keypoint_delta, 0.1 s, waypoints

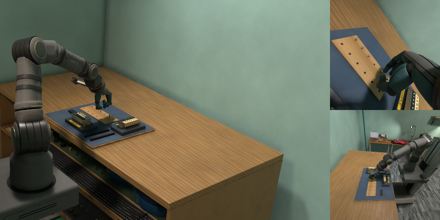R -172 790 1846, 0 100 -1, 61 1 79, 2, tips 15 29 90, 15 50 92, 5 37 61. Base. Camera 843, 4 38 92, 100 -10 0

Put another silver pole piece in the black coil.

R525520513504500507498499500t500501500i500500500m500500501 B500500500
